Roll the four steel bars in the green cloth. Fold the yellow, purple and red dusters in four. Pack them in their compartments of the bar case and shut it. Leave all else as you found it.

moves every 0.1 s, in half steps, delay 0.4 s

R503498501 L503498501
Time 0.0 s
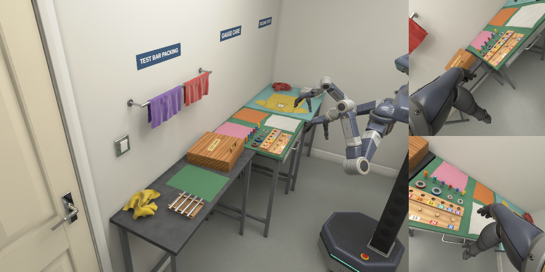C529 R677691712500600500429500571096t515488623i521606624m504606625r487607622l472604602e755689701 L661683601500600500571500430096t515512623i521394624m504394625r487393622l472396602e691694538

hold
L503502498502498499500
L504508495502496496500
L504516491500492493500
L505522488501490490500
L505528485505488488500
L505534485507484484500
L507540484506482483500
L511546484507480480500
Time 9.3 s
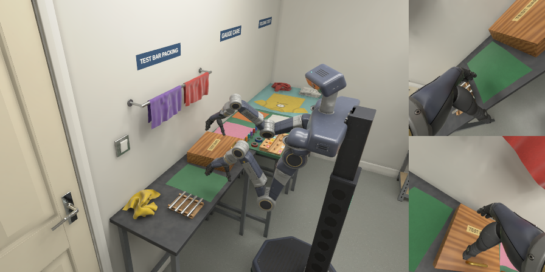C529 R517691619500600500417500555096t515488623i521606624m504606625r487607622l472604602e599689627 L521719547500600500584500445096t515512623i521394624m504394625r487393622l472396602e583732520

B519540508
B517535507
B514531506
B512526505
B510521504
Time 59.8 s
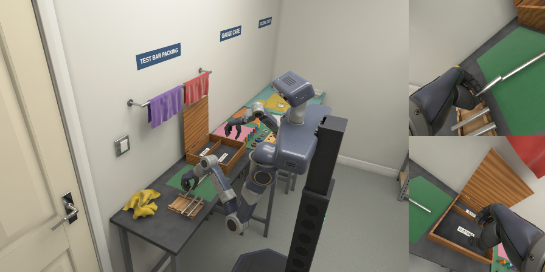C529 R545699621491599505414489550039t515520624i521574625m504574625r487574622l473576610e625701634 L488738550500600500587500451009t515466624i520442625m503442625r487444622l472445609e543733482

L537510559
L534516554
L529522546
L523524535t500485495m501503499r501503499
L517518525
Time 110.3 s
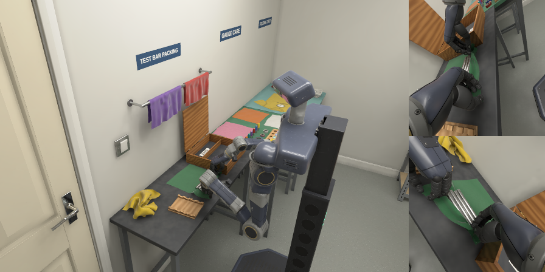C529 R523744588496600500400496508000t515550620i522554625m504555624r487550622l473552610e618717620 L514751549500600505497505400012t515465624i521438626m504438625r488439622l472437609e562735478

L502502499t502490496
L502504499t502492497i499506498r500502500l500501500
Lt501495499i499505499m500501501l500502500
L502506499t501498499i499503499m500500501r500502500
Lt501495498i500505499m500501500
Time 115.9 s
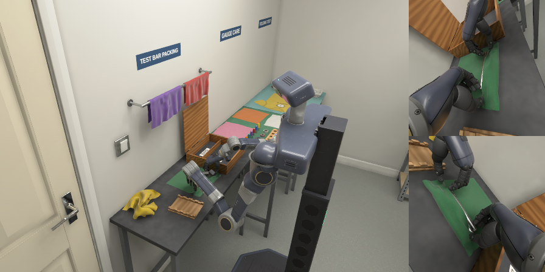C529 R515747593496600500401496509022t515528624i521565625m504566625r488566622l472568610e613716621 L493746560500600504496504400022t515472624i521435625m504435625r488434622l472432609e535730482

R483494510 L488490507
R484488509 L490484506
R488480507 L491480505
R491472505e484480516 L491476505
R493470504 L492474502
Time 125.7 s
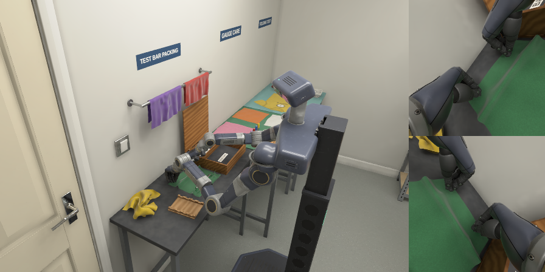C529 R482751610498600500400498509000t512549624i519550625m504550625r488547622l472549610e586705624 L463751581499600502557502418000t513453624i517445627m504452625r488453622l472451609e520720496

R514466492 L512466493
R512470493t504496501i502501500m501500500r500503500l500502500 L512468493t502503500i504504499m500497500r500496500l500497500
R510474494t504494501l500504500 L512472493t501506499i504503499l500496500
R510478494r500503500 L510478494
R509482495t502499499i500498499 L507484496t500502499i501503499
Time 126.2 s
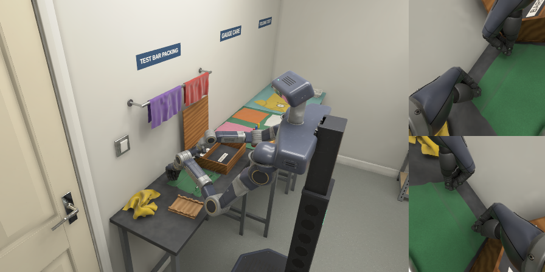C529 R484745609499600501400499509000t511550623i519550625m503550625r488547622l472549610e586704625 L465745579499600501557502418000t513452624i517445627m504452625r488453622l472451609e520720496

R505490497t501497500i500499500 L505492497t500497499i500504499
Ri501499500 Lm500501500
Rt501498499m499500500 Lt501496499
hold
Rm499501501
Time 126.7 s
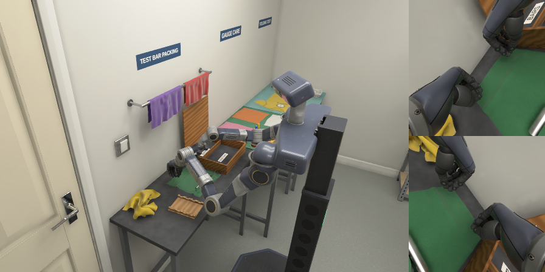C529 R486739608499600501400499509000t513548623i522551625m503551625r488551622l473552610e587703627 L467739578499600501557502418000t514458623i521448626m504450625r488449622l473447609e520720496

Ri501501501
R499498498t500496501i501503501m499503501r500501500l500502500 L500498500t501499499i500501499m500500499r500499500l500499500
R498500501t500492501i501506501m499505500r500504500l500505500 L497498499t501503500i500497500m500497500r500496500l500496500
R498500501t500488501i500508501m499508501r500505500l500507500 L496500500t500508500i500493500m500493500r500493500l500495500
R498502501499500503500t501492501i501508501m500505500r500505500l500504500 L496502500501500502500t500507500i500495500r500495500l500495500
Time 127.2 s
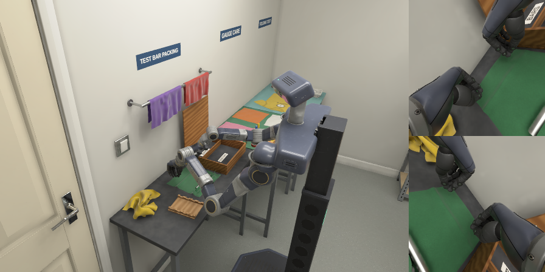C529 R486739608499600500400499509000t513546621i523550625m502551626r488551622l472553610e587702627 L467739578499600501557501418000t514457624i521448626m504450626r488449622l473447609e520720496

R497502502t501492501i501511501m500507500r500507500l500506500 L497504502t500507500i500494500m500493500r500494500l500494500
R496504505t501496501i500510501m500503500r500505500l500504500 L497506502503500501500t500505501i500495500m500495500r500495500l500494500
R495506503501500502500t501495501i499507499m501505500r500505500l500506500 L495506503t500505501i500495500m500495500r500495500l500494500
R495508503502500503500t501498501i499506499m500502500l500503500 L494508501501500502500t501504501i500496500m500495500r500495500l500495500
R495510503t501496500i499507498m501505499r500505500l500505500 L494510501501500502500t501504500i500496500m500495500r500496500l500496500
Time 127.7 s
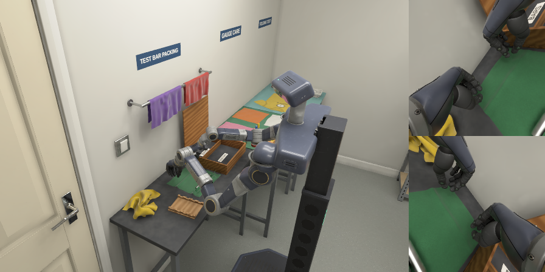C529 R485740609498600500400498509006t513535623i523553627m502558626r488556622l473559610e587702627 L466739578499600502557502418006t514464623i522442626m504444625r488443622l473441609e519719496

R495510503499500503500t500498500i500505499m501502499r500503500l500502500 L495512503r500497500l500497500
R495512503t500495500i500506499m502505499r500506500l500505500e497498499 L495512503503500501500t500504500i499496500m500496500r500496500l500496500
R495514503t501497501i499504500m501503500 L495512503t500504500r500496500
R495516503501502502500t501496501i499505500m501504500r500505500l500505500 L494516501501498502500t500505500i500496500m501496500r500496500l500496500
R497518502t501496500i499504500m500504500r500504500l500504500 L494518501i500497500r500497500l500497500
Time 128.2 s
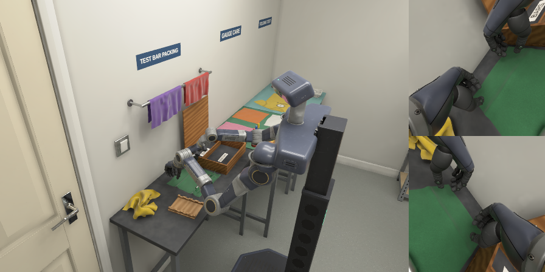C529 R483742610496600501400496509020t514529624i522564626m502565626r487564622l473567610e587703626 L464742579498600503557504418020t515471624i522435626m503435625r488435622l473433609e520720496

R497516502t500497500i500503500 L497518502t500503500i500497500m500497500r500497500l500497500
R497514499 L498514501
R499508498 L500506500
hold
hold
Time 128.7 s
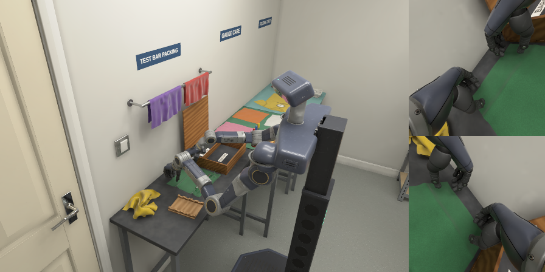C529 R482747611495600501401495509032t515524624i521570625m504571625r487571622l473573610e587704625 L462747580497600504558505418031t515476624i521430626m504430625r487430622l473428609e520720496

hold
R503500501 L502500499
R503502501 L503504498
R502504499500498500500 L503506498500502500500
R503504498 L503504498
R503504498 L502504496
R503504498 L502504496501500502500
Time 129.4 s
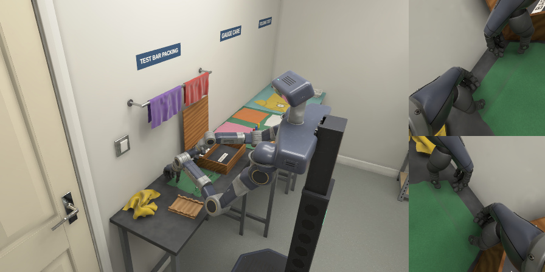C529 R481748611495600501401495509034t515522625i521571626m504572625r487572622l473573610e587705624 L462748581497600504558505418034t515478624i521429626m504429625r487428622l473426609e521720496

L503502498
R502500499
hold
hold
hold
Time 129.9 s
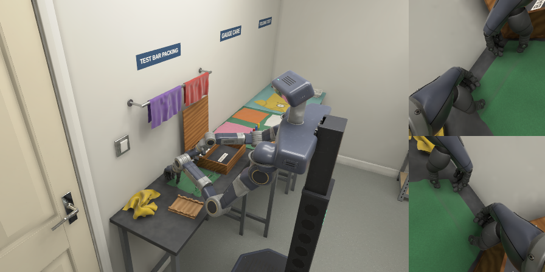C529 R481750611495600501400495509034t515522625i521571626m504572625r487572622l473573610e587705624 L462750580497600504557505418034t515478624i521429626m504429625r487428622l473426609e521721495

R502502499 L502500499
L502502499
R501502497 L502504499
R501502497
R502504499 L501504497
hold
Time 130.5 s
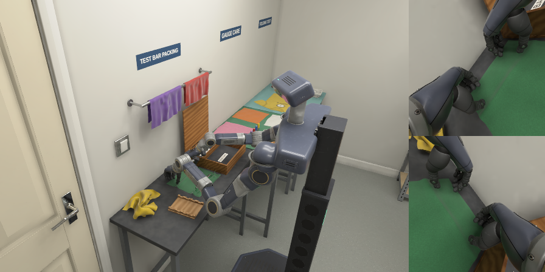C529 R481750611495600501400495509034t515522624i521571626m504572625r487572622l473573610e587705624 L462750580497600504557506418034t515478624i521429626m504429625r487428622l473426609e522721495

L499506498
L500506500
R500506500
Rt501499500 Lt500500501
R502506499
hold
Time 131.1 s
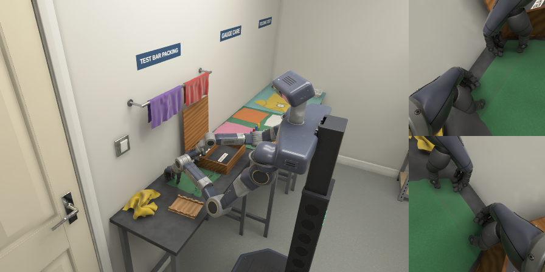C529 R481750611495600501400495508034t515523624i521571626m504572625r487572622l473573610e587705624 L462751580496600504557506418034t515478624i521429626m504429625r487428622l473426609e522721495

hold
Ri500499500r500498500l500498500 Lt500497500i500502500r500503500l500503500
Rt501505499i500496499m500499499r500494500l500494500 L502506496i500501500m500501500r500502500l500501500
Rt501512498i500493499m500497500 Lt500496500i500503500m500503500r500503500l500502500
R502504496t502520495i500490498m501495499 L503506498t500493499i500503500m500502500r500506500l500505500
R502504496499500503500t502524492i499488496m501493498r500498500 Lt501488497i500506498m500503499l500506500
Rt501516495i500491497m500494498r500497500l500497500 Lt500499500i500500499m500501500r500499500l499500500
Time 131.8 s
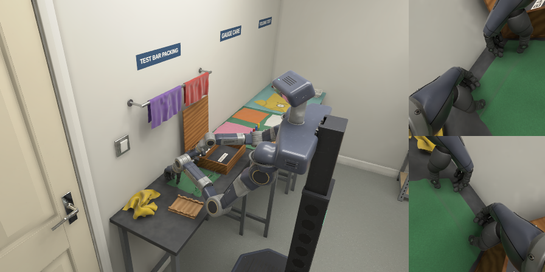C529 R481751611495600501400495508034t515522624i521571626m504572625r487571622l473572610e587705624 L462750581497600504557505418033t515478625i521430626m504429625r487429622l473428609e521721496

R502500499t500499501i500499500m500497500r500496500l500496500 Li500498500
R502502499t498479507i501511504m500504503r500504500l500504499 Lt500507501l500497500
Ri500510503m500505502 Lt500507501
R502500499t499485504i500509502m500506502l500505500 L502498499t500507501
Rt499487503
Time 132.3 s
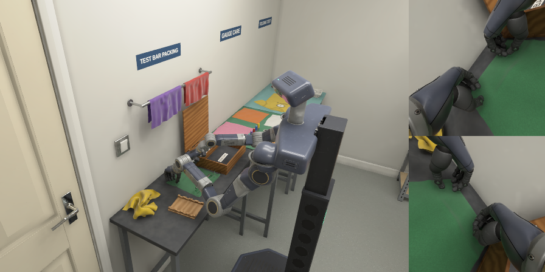C529 R482752611494600500401494508000t517546618i521558622m504563623r487563622l473565610e588706624 L462751581497600504557506418022t515470624i521433625m504432625r487432622l472431609e522721495

Rt499488502i500501500m500501500 L500500500
Rt499488502m500499500 Lt500501500
Rt499489501 Lt500499500
Rt499490501
Rt499491501
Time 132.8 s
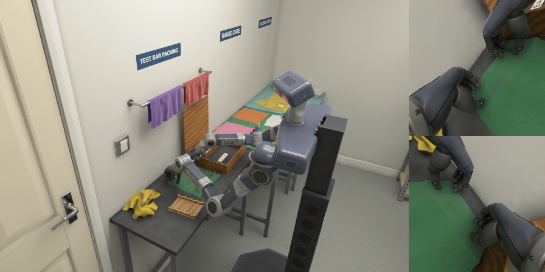C529 R481751611494600500401494508023t515530624i521568625m504569626r487569622l473571609e587706624 L462750581497600504557505418029t515476625i521432625m504432625r487431622l473430609e522721495

hold
hold
R504502500500500496500t499490501i500502500m500502500r500502500l500502500 L500498500496500498500t499502500i500498500m500498500r500498500l500498500
R506498499501500490500 L498494501494500494500
R506498499500500488500 L498494501492500495500m500498500
R507498496498500489500t500498500 L498498501492500495500
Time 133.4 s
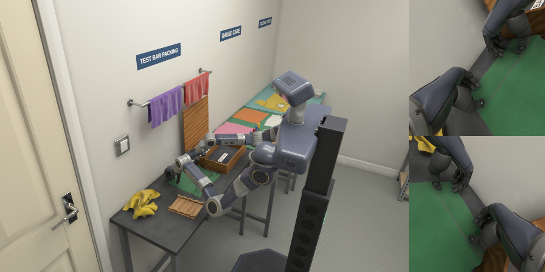C529 R481750611494600500401494508029t515525624i521569625m504568625r487569622l473571609e587706624 L463750581497600504557505418028t516475625i521432625m504432625r487431622l473430609e522721495

R504500495t501505500 L501500502495500496500
R502502496t501509499i500498500m500498500r500494500l500494500 L502500499
Rt501514498i500495499m500497499
Rt501516497i500492499m500495499r500494500l500494500
R503502501t501509498i500495499r500496500l500497500
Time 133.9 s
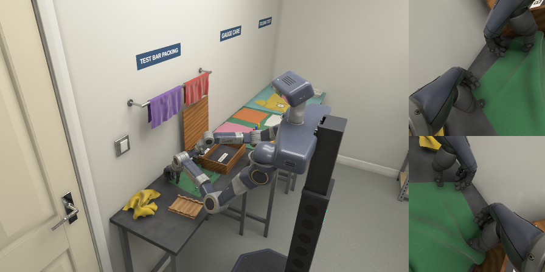C529 R483751610503600500400503508040t514516625i521570625m504570626r487571622l473572609e585704624 L462750581501600498557498418032t515477625i521430625m504430625r487429622l473428609e519718498

Rt500502500r500497500l500497500
Rt500498501m500498500r500497500l500497500
Rt500496501i500501501
Rr500498500l500498500
Rr500498500l500498500
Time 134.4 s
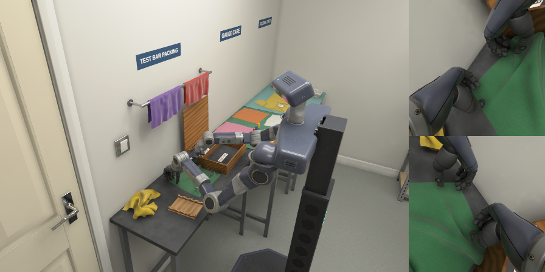C529 R483751610502600500400502508016t516533622i521563624m504565624r487563622l473565610e584704624 L462751581502600498557497418032t515477625i521430625m504430625r487429622l473428609e519718498

hold
R502502499t500499501m500500501 L502500499
R502504499 L502504499
R502506499 L502506499
R502508499i500500501m500499500r500499500l500499500 L502508499
Rr500498500
R503510498l500498500 L502510499
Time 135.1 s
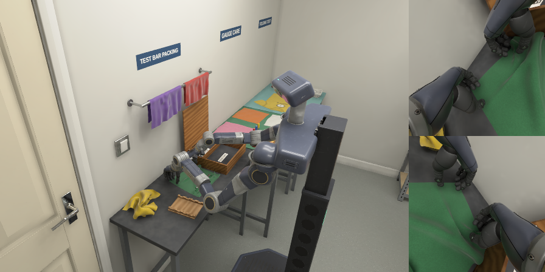C529 R483751611502600500400502508020t515528624i521563625m504563625r487559622l473561609e584704624 L462751581502600498557498418032t515477625i521430625m504430625r487429622l473428609e519718498

R503510498501500497500t500501500m500499500
Lm500498501
Ri501500500r500499500 Lt500499500i501498501
Rm500499500l500499500
Lt501499500m501498501
hold
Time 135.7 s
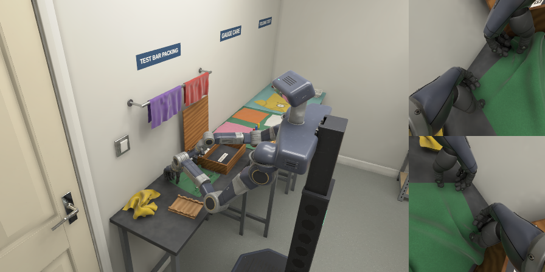C529 R483751610502600500400502509019t515528624i521562625m504562625r487557622l473559609e584704624 L462751581501600499557499418031t515477625i521431625m504431625r487429622l473428609e519718498

Li500497501m500498501
Lm500497501
Li500496501
Rt500505499i499498500m500499500 Lt500495499i500501500m499500500r500506500l500506500
Rt500509497i499495499m500498499 Lt500489498i500504499m500503499
Rt501513497i499493499m500496499 L503508498t501484496i500507498m500504499
Rt500508498i500495499r500499500l500499500 Li500507498m500504499r500502500
Rt501511497i500494498m500496499 L502508496t501487495i500508498m500505499r500502500l500502500
R502498499500500500500t501510496i500494498m500496499r500498500l500498500 L502498499500500500500t499511503i500496502m500499502r500497500l500497500
Rr500498500 Lt499506503i500496502m500498502r500501500l500501500
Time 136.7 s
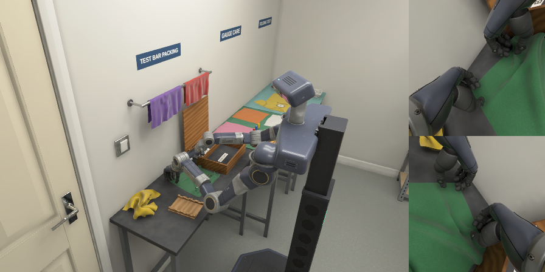C529 R482751610502600500400502509009t516535623i521559624m504560625r487556622l473558609e584704624 L462751581501600499557499418022t515469623i521433625m504432625r487434622l473433610e519718498

Ri500493498r500498500l500498500 Lt500499500i500501500m500500501r500502500l500502500
Rt501508497m500498499 Lt501485496i500507498m500503499r500504500l500504500
Rr500499500 Lm500504499r500503500
Rm500498500r500499500l500499500 Lt499513504i500495502m500498501r500499500l499499500
Rt500503499i499495499m500499500r500499500 Lt499519505i500491503m500496502r500495500l500494500
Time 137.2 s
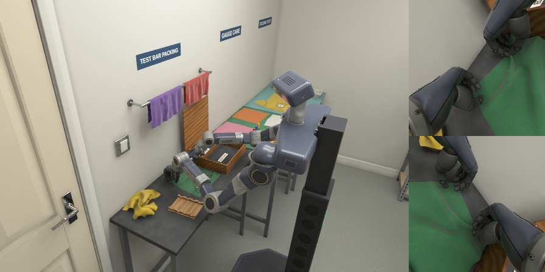C529 R482751610502600500400502509000t516543621i521556624m504555624r487554622l473556609e584704624 L462751581501600499557499418016t515466623i521436625m504435625r487435622l473433610e519718498

Rt500500501i499497500m500500501 Li500493502m500495502
Rt500498502i500498500r500499500l500499500 Li500495501m500496501
Rt500498501r500498500l500498500
Li500497500
Rt500498500
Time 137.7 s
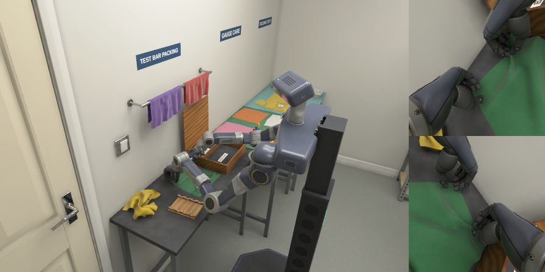C529 R482751610502600500400502508000t516542621i521555625m504554624r487553622l473555610e584704624 L462751581501600499557499418019t515469624i521436625m504435625r487435622l473433610e519718498

Rt500498501l500499500
Ri500501500r500499500 Lm499499500
Rt500498501
Ri500501501
hold
R502502499r500501500l500501500
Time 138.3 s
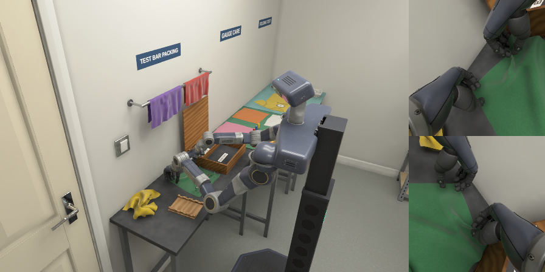C529 R482751610502600500400502508001t515539623i521554624m504555625r487551622l473552610e584704624 L462751581501600499557499418025t515473625i521433625m504433625r487433622l473430609e519718498

Rt500499500i500503500m500502500r500504500l499504500 L502504499
R502504499t500498500i500504500m500504500r500508500l499508500
Ri500505501m500504501r500508500l499508500 Li500500501
R502504499t500498501l500505500 Lm501500501
R502506499t500498501i500505501
Rt500498501i500505501 Li500499500m500501500
Ri500505501 Lm500501500
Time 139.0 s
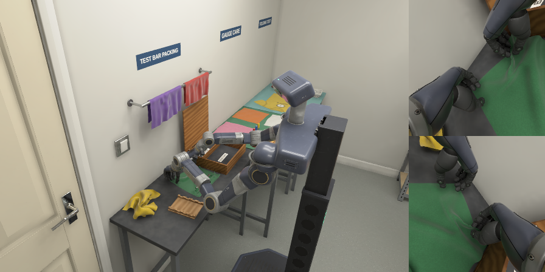C529 R482751610502600500400502508004t515537624i521555624m504556625r487554622l472556609e584704624 L462751581501600499557499418026t515473625i521433625m503432625r487433622l473430609e519718498

R500506500t500505500i500498501m500495500r500494500l500494500 Lt500494500i500507500m500506500r500506500l499505500
Ri500497501 L501506497i500506500
R502504499t500506500i500496500m500495500r500494500l500494500 Lt500494500i500507500m500506500r500506500l500505500
Rt500505500i500494500m500495500r500494499l501494500 Lt500495500i500507500m500506500r500506500l500506500
Rt500505500i500494500m500495500r500494500l500494500 Lt500495500i500506500m500505500r500506500l500506500
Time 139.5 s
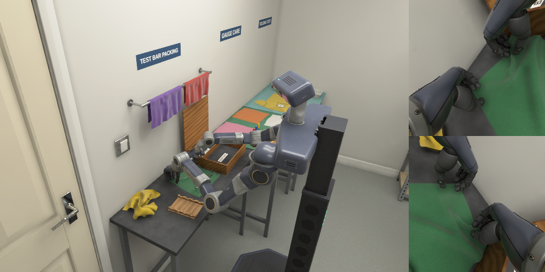C529 R482751610502600500400502508008t515536624i521558625m504558625r487559622l472561609e584704624 L462751581501600499557499418025t515473625i521433626m504433625r487433622l473430609e519718498

R503506498t500506500i500493499m500494500 L503504498t500494500i500507500m500506500r500506500l500506500
Ri500496499m500498499 Lt500494500i500507500m500506500r500506500l500506500
Rt501518493i499488496m500495497 Lt500494500i500507499m500506500r500506500l500506500
Rt503534485i498479491m501489495 Lt500493499i500506498m500506499r500506499l500506500
Rt505545476i497473487m501486493 Lt500493499m500506499r500505499l500506499
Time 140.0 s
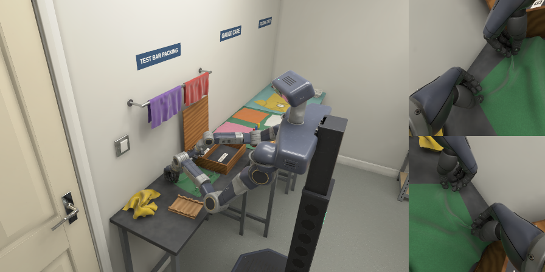C529 R482751611502600500400502509000t515540625i521553626m504551626r487549622l472551610e584704624 L462751581501600499557499418007t515465625i521444626m504442626r487443622l472439610e519718498

R502506499 Lt500493499
Lt501485495i499507498m500504498
Lt503470486i498515493m501508495
Lt506458476i497523489m501511493
Rt505543476
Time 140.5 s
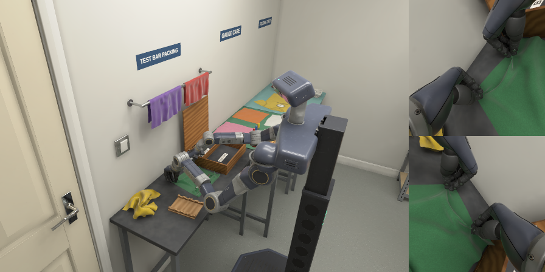C529 R482751610502600500400502508000t515542626i521553626m505550626r487547622l472549610e584704624 L462751581501600499557499418000t515460626i521451625m504450626r487452621l472449609e519718498

R502508499
L499504498
Lt507462478m503511494
L498506497
R503506498
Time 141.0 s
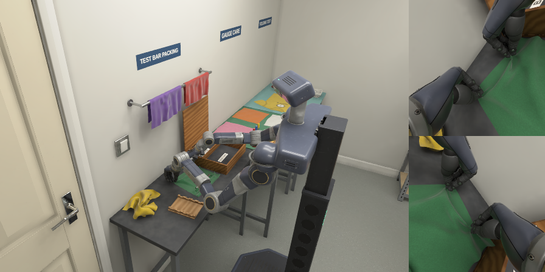C529 R482751611502600500400502509000t516542626i522553626m506550626r487547622l472549610e584704624 L462751581501600499557498418000t513457624i521453624m503450625r487453621l472451609e519718498

hold
hold
hold
hold
hold
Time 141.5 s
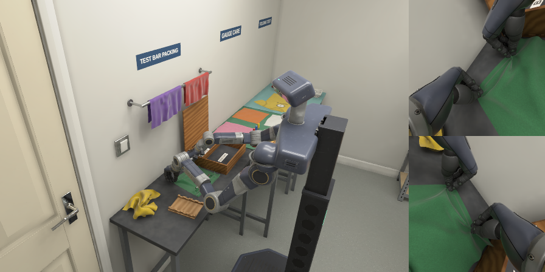C529 R482751611502600500400502508000t516543626i522553626m506550626r487547622l472549610e584704624 L462751581501600499557499418000t513455624i521453625m502451625r487453621l472451609e519718498

hold
hold
hold
hold
hold
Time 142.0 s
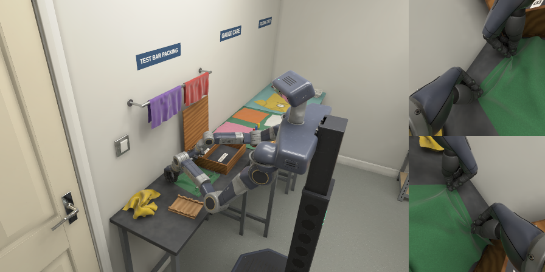C529 R482751610502600500400502508000t516543626i522553626m506550627r487547622l472549610e584704624 L462751581501600499557499418000t513455624i521453625m502451625r487453621l472451609e519718498

hold
R502502499 L501500497
R502496499 L501494497
R502488496 L502488496
R501480495 L506480494
R502474492 L509474492
R503474489 L510474494
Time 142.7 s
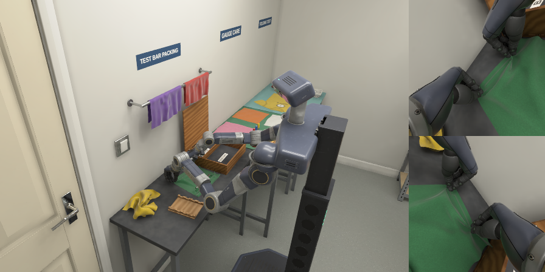C529 R482751610502600500400502508000t516543626i522553626m506550627r487547622l472549610e584704624 L462751581501600499557498418000t513454624i521452625m502450625r487453621l472451609e519718498

R501476490 L509476495
R499480491 L509480495
R500486493 L507486496
R503490494 L505490497
hold
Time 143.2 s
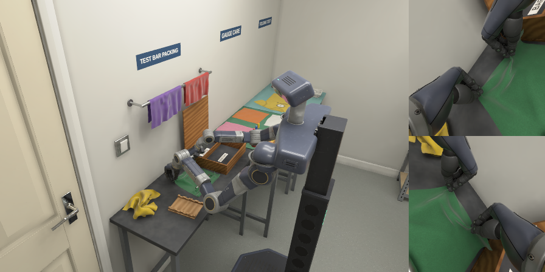C529 R482746609502600500400502509000t516543626i522553626m506550627r487547622l472549610e584703624 L463746580501600499557498418000t513453623i522452625m502450625r487453621l472451609e519718498

Lt508466480
hold
hold
hold
R502498499
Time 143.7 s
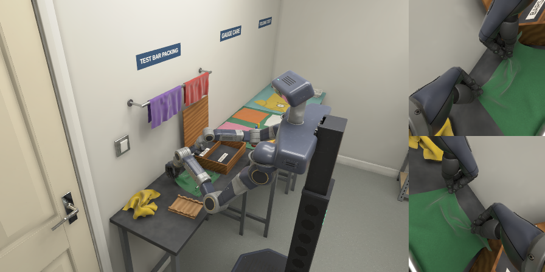C529 R482743608502600500400502509000t516543626i522553626m506550627r487547622l472549610e583702625 L464743580501600499557498418000t512451623i521452625m501450626r487453621l472451609e518718498

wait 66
L502498499
R505490497 L504490495
R508482493 L508482493
R511474491 L510476489
R515468489 L512472486
R518464487 L515466482
R520464483e504488511 L518464480
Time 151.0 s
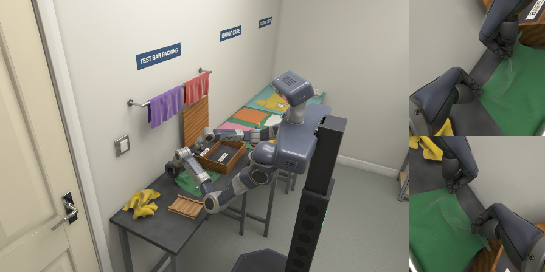C529 R483742608502600500400502508000t516543626i522553626m506550627r487547622l472549610e583702625 L465742579501600499557498418000t512451623i521452625m501450626r487453621l472451609e518718498

R522464482 L522466478
R526466480 L522466478
R527466479 L524468477
R529468478 L525470476
R529472478 L529474474
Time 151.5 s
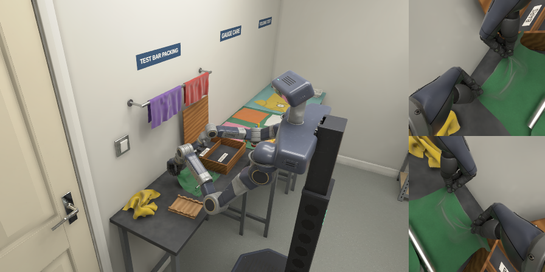C529 R486734605502600500400502508000t516543626i522553626m506550627r487547622l472549610e584700627 L468734576501600499557499418000t512451623i521452625m501450626r487453621l472451609e519718496

R531478477 L530478476
R534482475 L531482475
R536486474500500500500e512500505 L533486474
R536488474 L534488471
R539488475 L534488471
